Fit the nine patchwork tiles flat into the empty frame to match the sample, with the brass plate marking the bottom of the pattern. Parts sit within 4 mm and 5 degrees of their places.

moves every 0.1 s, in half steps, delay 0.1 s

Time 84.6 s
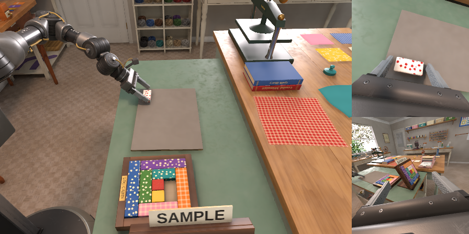C544 R425597224586507551551488415110e328641192 L468662460570572501501500400087e367595491

L500500500500500500460
L500500500500500500460
L500496500500500500490
L499474498500500500490
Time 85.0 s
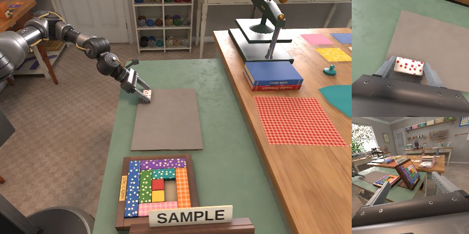C544 R425597224586507551551488415110e328641192 L468662460570572501501500400074e367595491

L501450493500500500490
L508434469
L516432440
L522450414500498500500
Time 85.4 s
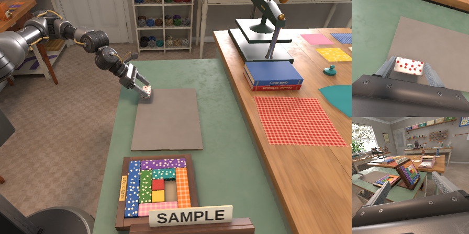C544 R425597224586507551551488415110e328641192 L469653457570571501501500400074e368594491

L525474401
L525488394
L525496394
L524500392e648442438
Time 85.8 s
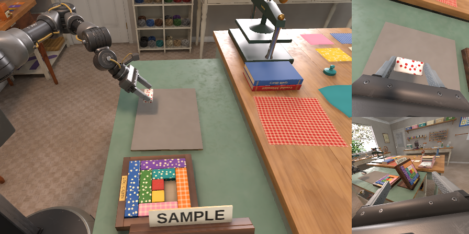C544 R425597224586507550551488415110e328641192 L474646437570571502502500400074e390585488

L526500391
L527496393500498500500
L524500395
L524498392
